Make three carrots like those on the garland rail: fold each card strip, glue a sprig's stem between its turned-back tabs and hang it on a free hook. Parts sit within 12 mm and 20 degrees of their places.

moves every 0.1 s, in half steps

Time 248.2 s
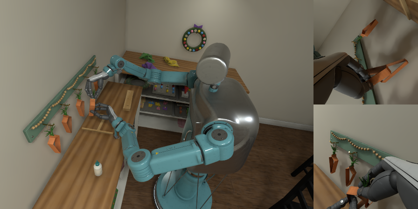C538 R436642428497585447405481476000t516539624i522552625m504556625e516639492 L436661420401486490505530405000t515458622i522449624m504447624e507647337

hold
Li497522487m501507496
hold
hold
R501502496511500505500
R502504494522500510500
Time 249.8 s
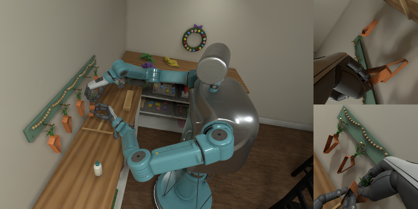C538 R436646424481598492407479470000t516540625i522553625m504556625e513633486 L436661420401486490505530405000t515458622i521449624m504446624e507647337

R500506493509502504500
R501500498
R502490504
R504476505502500501500
R506468502t499506497i499498499
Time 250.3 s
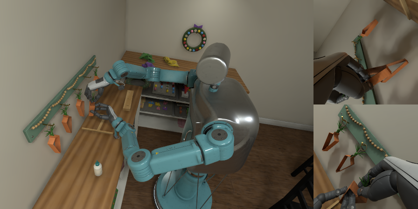C538 R437645424479598497407479470000t516540625i522553625m504556625e512631486 L436660420401486490505530405000t515458622i521449624m504446624e507647337

R508470496502500501500t499505498i499499499m501497498
R506482495t500502500i500499500m500499500
R502494497t500500501i501500500m500501500
Rt500499500i501501500m500501500
Rt500499500i500502500m500502500
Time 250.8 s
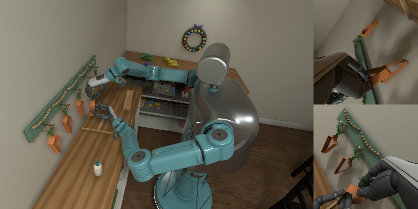C538 R438640424478598497407479470003t516538625i522553625m504558625e512628485 L436661420401486490505530405000t515458622i521449624m504446624e507647337

Rt500498499i500503500m500503500
Rt500494499i500507500m500506500 Lt508471484m501508496
Rt500491499i500510500m500508500
Rt500493500m500505500
Rm500501500 L500500500
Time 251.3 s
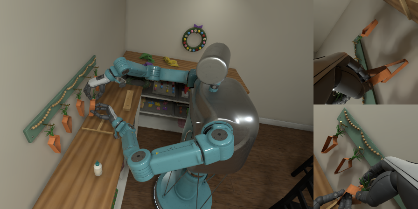C538 R438640424478598497407479470019t516530624i522563625m504566625e512628485 L436661420401486490505530405000t515458622i521449624m504446624e507647337

R502496501t500498500i499503500m501500500 Li497523486m500509495
R504476501m500501500
R510450502t500498500i500502500m500502500
R516426501t500497500i500503500m500503500 Li497522487m502508497
R517416504501498498500 L501500506501502498500
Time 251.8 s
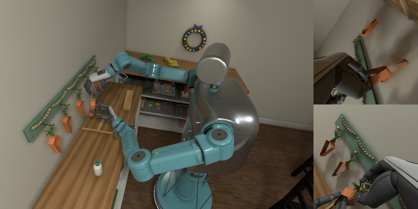C538 R440631424478598497407478470025t515527624i521567625m504567625e511624485 L436660420401486490505530405000t515458622i522449624m503446624e507647337

R510420514504492501500t500497500i500503500m500503500 L503504531501508491500
R499432526506484502500 L505506559500516483500m500510494
R486452537509476501500t500498500 L507508588501524474500e489480541
R479466541510472502500 L508508601502528470500e488476552
R479478537510474502500 L503508607502530470500m501508496e491478562
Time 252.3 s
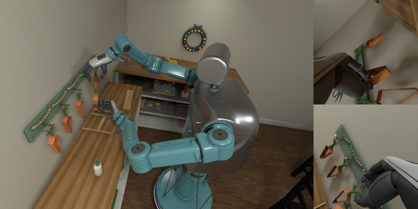C538 R439616431478598500413480454031t515524624i521570625m504570625e512614486 L437663437400502506495531405000t515458622i521449624m503447624e505644346

R484484530508480503500 L498506604501528471500e496482568
R491492516 L486496590499518480500e501484572
R495496507502496501500 L476490569500510490500e505488569
L481494538501504496500
L492496511
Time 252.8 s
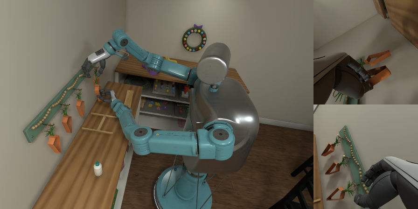C538 R436614435477597501418481445031t515524624i521570625m504570625e512612487 L434663458403517520486532406000t515458622i521449624m503447624e505641362

hold
R501500498
L500500500
L493500503
L482504505500500503500e509518516
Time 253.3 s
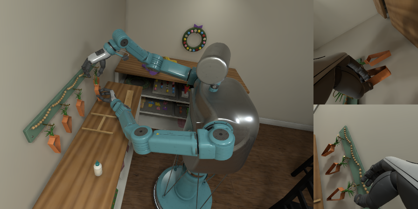C538 R436614435476597501418481445031t515524624i521570625m504570625e512612487 L433663458404517520487533406000t515458622i521449624m503447624e505641363

L474506506e514524522
L473508503500500503500
L477504501
L480508501
L482508502
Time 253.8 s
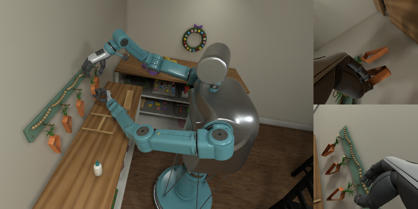C538 R437614435476597501418481445031t515524624i521570625m504570625e512612487 L427664459403515520486533407000t515458622i521449624m503447624e508644368

L482508502
L482510502
L482510502
L484512501
L490514500
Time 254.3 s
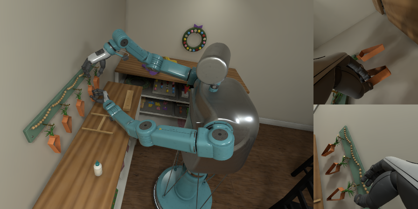C538 R436614435477597501418481445031t515524624i521570625m504570625e512612487 L422667460403515520486533407000t515458622i521449624m503447624e510643376

L496514499t504484494i498512494m501504498
Lt500501500i500501500m500501500
Li501499500m500499500
Lt501501500i502499500m500498500
Lt501501500i501498500m500497500
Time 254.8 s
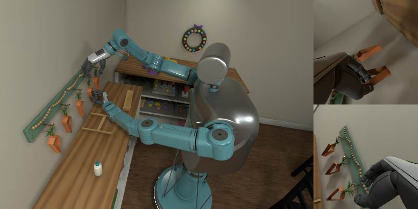C538 R436614435477597501418481445031t515524624i521570625m504570625e512612487 L422669460403515520486533407000t514461623i521448624m503446624e511644378

Lt501502500i500497500m500497500
Lt501503500i500496500m499497500
Li500496500m500497500
Lt500503501i500496501m501497501
Lt500503501i499497501
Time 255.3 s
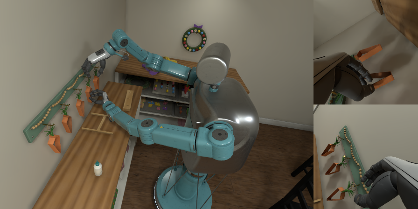C538 R436614435477597501418481445031t515524624i521570625m504570625e512612487 L422669460403515520486533407008t515464623i522442625m503441625e511644378

Li499497501
hold
L507502500m500499500
L521502498
L537496496
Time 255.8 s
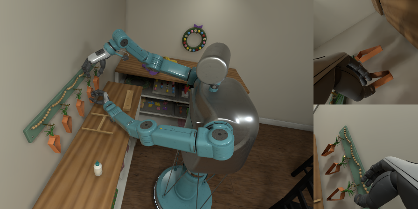C538 R436614435476597501418481445031t515524624i521570625m504570625e512612487 L424669460403515520486533407012t515466624i521440625m504439625e511645375

L552484495
L557476496
L552474495
L538480497
hold
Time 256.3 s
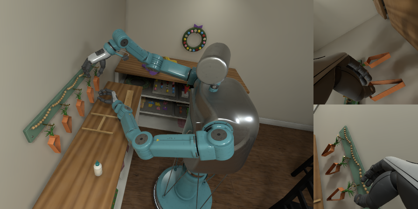C538 R436614435476597501418481445031t515524624i521570625m504570625e512612487 L436664459403515520486533407012t515466624i521440625m504439625e508649361

L504498501
hold
hold
hold
hold
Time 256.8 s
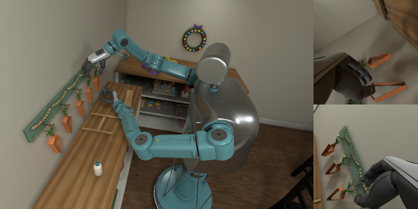C538 R436614435477597501418481445031t515524624i521570625m504570625e512612487 L437664459403515520486533407012t515466624i521440625m504439625e508649361

hold
hold
hold
hold
hold
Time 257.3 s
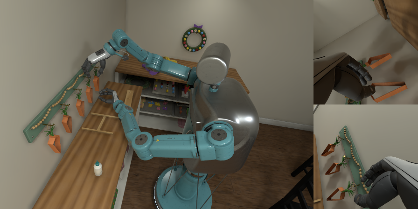C538 R436614435476597501418481445031t515524624i521570625m504570625e512612487 L437664459403515520486533407012t515466624i521440625m504439625e508649361

hold
hold
hold
hold
R520486499t500496500i500503500m500503500 L519490491t500504501i500496500m500497500
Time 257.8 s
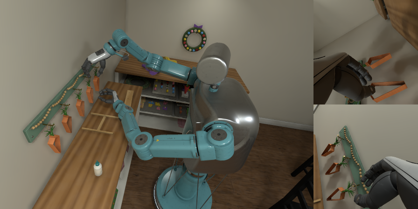C538 R436614435477597501418481445031t515524624i521570625m504570625e512612487 L437664459403515520486533407012t515466624i521440625m504439625e508649361

R541470497t500497500 L538482480i500497500e487486459
R549462496t500492500i500508500m500508500 L558474470t500509500i500492500m500492500
R544468497t500488500i500512500m500512500 L566472465t500502500i500498500m500498500
R527480499t500488500i500512500m500512500 L559474468t500506500i500494500m500494500
Ri500507500m500507500 L547480474t500509500i500491500m500491500
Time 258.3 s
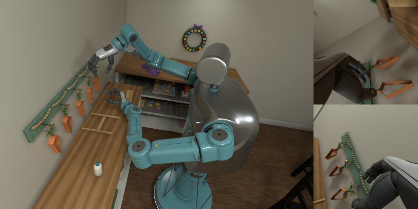C538 R446607434476597501418481445052t515514624i521581626m504581626e513610490 L449658452403515520486533407024t515473624i521434626m504433625e505646348

L526488487t500515500i500485500m500485500
Lt500516500i500485500m501485500
L500500500
Lm500495500
hold
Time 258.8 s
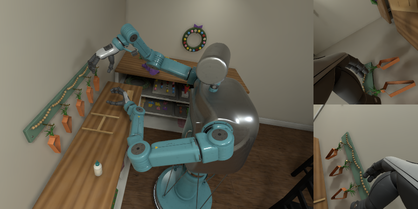C538 R446606434477597501418481445062t515508624i521585626m504585626e513610490 L454656450403515520486533407061t515491625i521415626m504415625e505645346

hold
hold
hold
hold
hold
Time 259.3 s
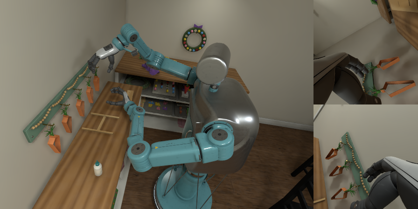C538 R446606434477597501418481445062t515508624i521585626m504585626e513610490 L454656450403515520486533407062t515492625i521415626m504415625e505645346

hold
hold
hold
hold
hold
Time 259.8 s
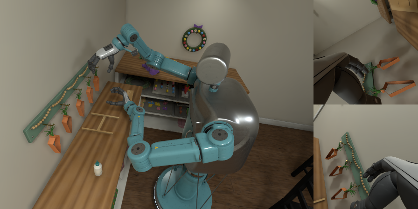C538 R446606434477597501418481445062t515508624i521585626m504585626e513610490 L454656450403515520486533407062t515492625i521415626m504415625e505645346

done
